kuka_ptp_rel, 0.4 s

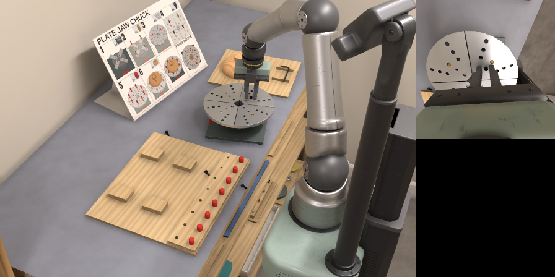R joints 57 22 14 109 -7 50 -145, 374 -338 101, 0 0 -100, -96 -27 0, 17. Torso joints 480. Base. Camera -130 1112 1205, 32 -70 -65, -91 -42 0

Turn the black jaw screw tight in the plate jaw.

PTP_REL {A1 0.12, A2 -0.05, A3 0.05, A4 0.05, A5 -0.06, A6 0.01, A7 -0.76}
GRIP(0.0)
